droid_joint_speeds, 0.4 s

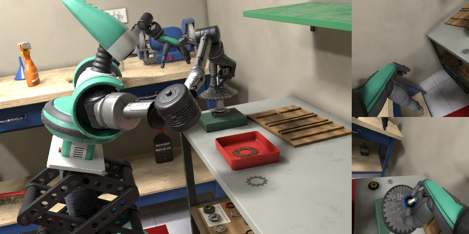R joints 118 56 -70 114 99 -76 18, 512 -105 960, -6 6 -100, 71 70 0, 22, tips 17 21 107, 17 71 108, 6 45 65, -10 42 58, -22 41 52. L joints 83 82 -21 129 88 -98 42, 453 298 985, 0 -1 -100, -100 0 0, 96, tips 15 12 123, 21 -106 124, 4 -106 125, -13 -107 122, -28 -104 102. Torso joints 90. Base. Camera 109 -1364 1315, 18 93 -32, 97 -22 -12

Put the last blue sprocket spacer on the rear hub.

[0.00, 0.00, 0.00, 0.00, 0.00, 0.00, 0.00, 0.79, 0.000, -0.008, 0.003, 0.000, 0.010, 0.003, 0.000, 0.000, 0.000, 0.000, 0.000, 0.000, 0.000, 0.000, 0.000, 0.00, 0.00, 0.00, 0.00, 0.00, 0.00, 0.00, 0.00, 0.000, 0.000, 0.000, 0.000, 0.000, 0.000, 0.000, 0.000, 0.000, 0.000, 0.000, 0.000, 0.000, 0.000, 0.000, 0.000, 0.000, 0.000, 0.000]
